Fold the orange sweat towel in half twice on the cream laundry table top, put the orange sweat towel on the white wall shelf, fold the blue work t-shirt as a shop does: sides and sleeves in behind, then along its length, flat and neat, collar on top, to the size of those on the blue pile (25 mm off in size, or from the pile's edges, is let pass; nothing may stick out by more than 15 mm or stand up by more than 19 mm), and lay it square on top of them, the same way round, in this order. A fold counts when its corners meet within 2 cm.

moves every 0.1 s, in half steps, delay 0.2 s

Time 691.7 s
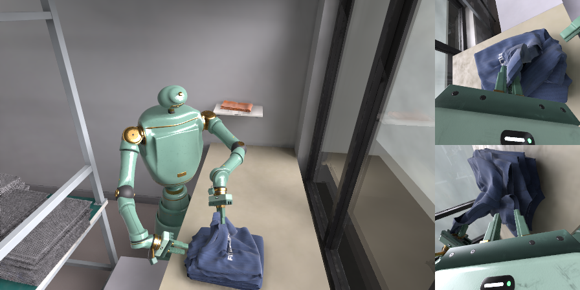C528 R468750456587547514454588493029e385713511 L507723470506571430425550544006e533682575

R506508499
R506506499
R506504501
R508502501
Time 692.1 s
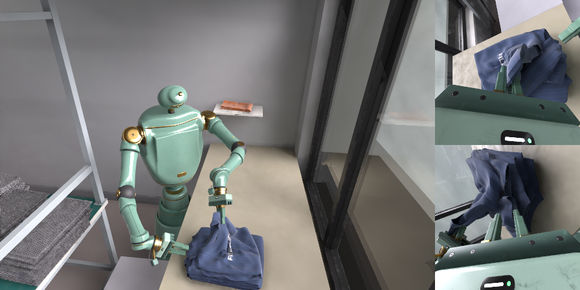C528 R469752456587547514454588493026e387713511 L507723470506571430425550544006e533682575

R508502501
R508500503
R508498503
R507498503
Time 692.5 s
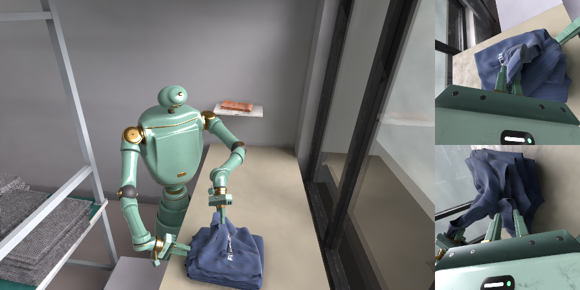C528 R470753456587547514454588493026e389713511 L507723470506571430425550544006e533682575

R504500501
R502500502
hold
hold
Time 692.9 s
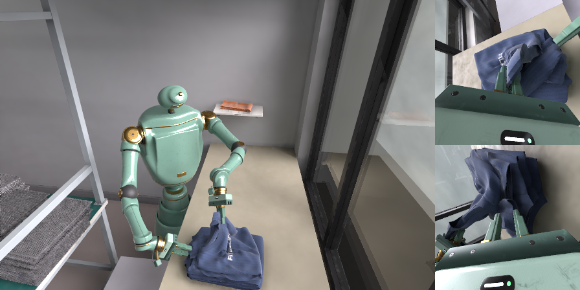C528 R472753456587547514454588493026e390713511 L507723470506571430425550544006e533682575

hold
R498502500
R498504500
R498504502
R500502502
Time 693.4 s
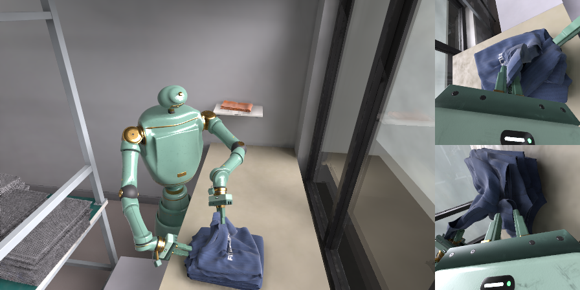C528 R471753456587547514454588493026e390713511 L507723470506571430425550544006e533682575

hold
R502500502
R504500501
R506500501
R507500503
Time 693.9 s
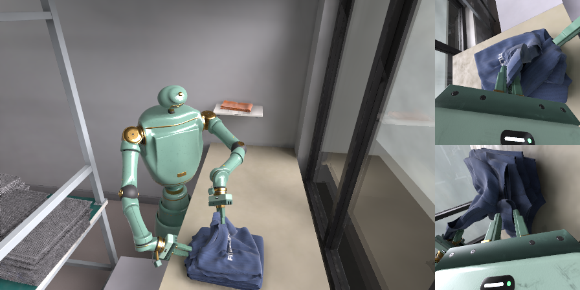C528 R472753456587547514454588493026e390713511 L507723470506571430425550544006e533682575

R508500503
R510500503
R510500503
R510500503
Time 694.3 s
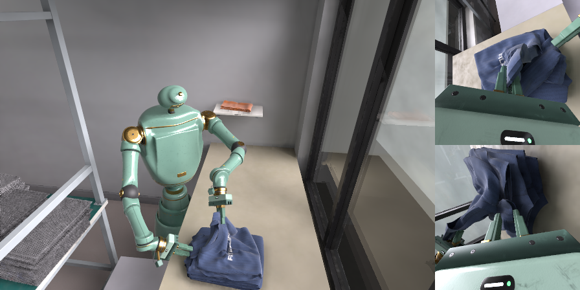C528 R473754457587547514454588493026e392712511 L507723470506571430425550544006e533682575

R508500503
R506498501
R504498501
hold
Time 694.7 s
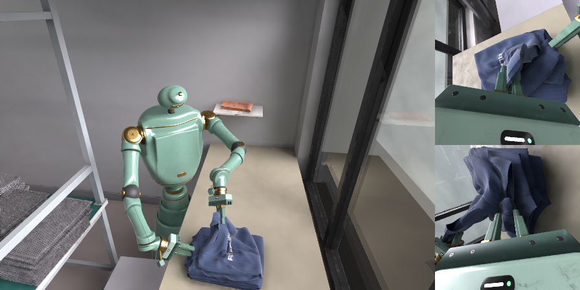C528 R475754457587547514454588493026e393712511 L507723470506571430425550544006e533682575

hold
hold
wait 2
R502500502499500504500
R502500502497500508500
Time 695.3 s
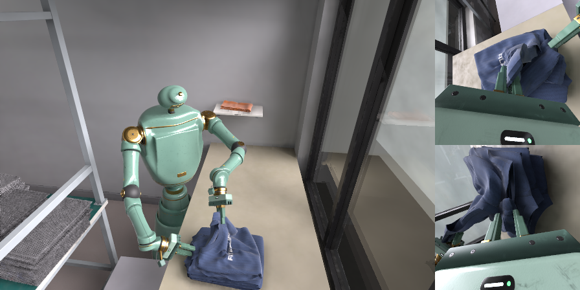C528 R475754457587547514454588493026e393712511 L507723470506571430425550544006e533682575

R502500502498500512500
R502500500497500519500
R502500500495500523500
R500500502496500525500
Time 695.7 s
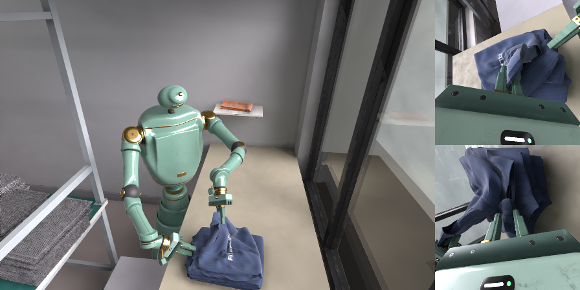C528 R476754457582555513445583491026e392711510 L507723470506571430425550544006e533682575

R502500502496500527500
R502502502496500527500
R502504502496500527500
R502502502496500527500
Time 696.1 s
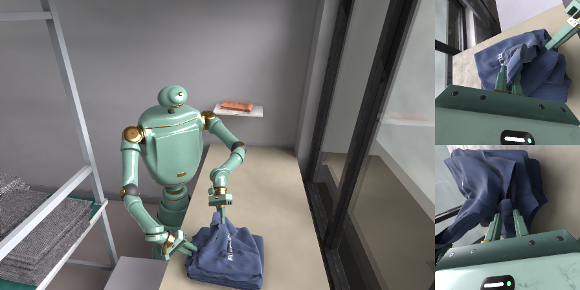C528 R476754457568573511428569488026e393708508 L507723470506571430425550544006e533682575

R502502502496500527500
R502504502496500527500
R502502502496500527500
R500502502496500525500
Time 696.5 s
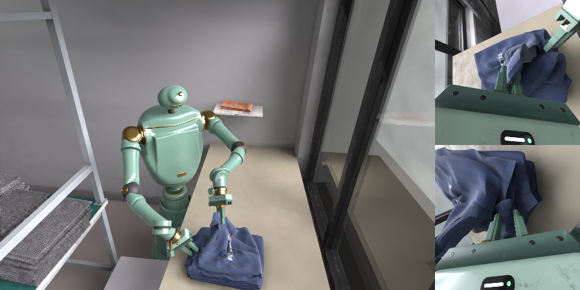C528 R477755457554584509418555487026e398704506 L507723470506571430425550544006e533682575

R500502502497500523500
R500502502497500521500
R502500502496500517500
R500500502498500512500
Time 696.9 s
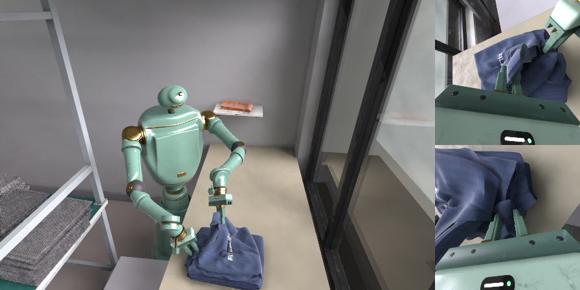C528 R477756457539592506409540485026e404700505 L507723469506571430425550544006e533682575

hold
hold
hold
R496502501500500500490
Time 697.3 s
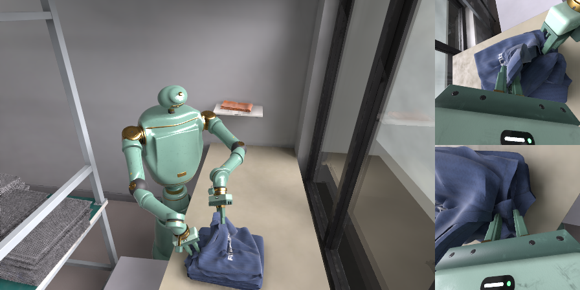C528 R477756457534594505407534485026e406698504 L507723469506571430425550544006e533682575

R494504499500500500490
R492506499500500500492
R490506499500500500492
R492504499500500500495
hold
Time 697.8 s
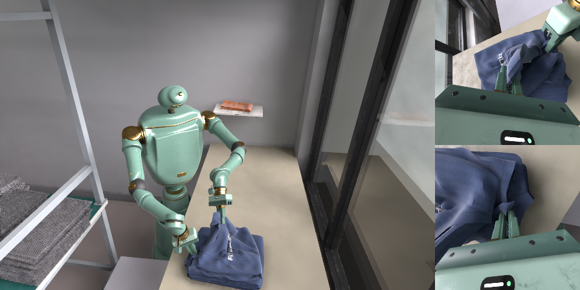C528 R476757457534594505407534485007e405699504 L507723470506571430425550544006e533682575

hold
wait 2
R498498500
R498494500
R496490501
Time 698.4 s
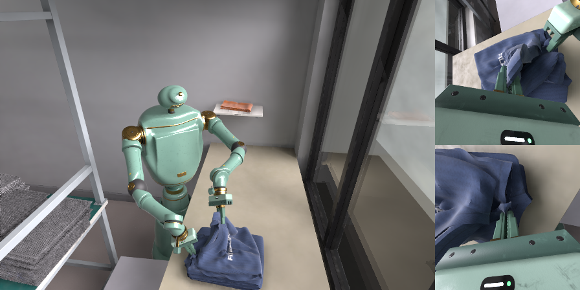C528 R475757457534594505407535485003e405699504 L507723470506571430425550544006e533682575

R496484499
R496480499
R496478499500500498500
R496478499501500494500e483494492
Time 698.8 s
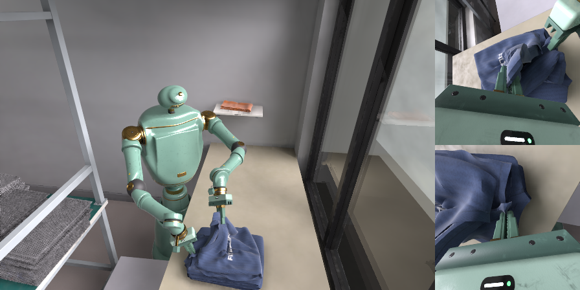C528 R474754457534594505407534485003e404698504 L507723469506571430425550544006e533682575

R494478499503500492500e479496493
R494478499501500492500e477498493
R494480501501498492500e481502497
R494482499501498494500
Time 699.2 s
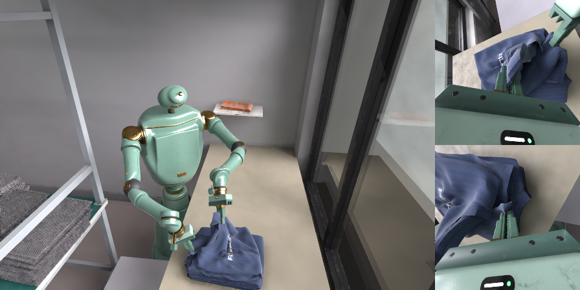C528 R473749456539592506409540485003e399698502 L507723469506571430425550544006e533682575

R494484499501500494500
R496486499
R496490499501500496500
hold
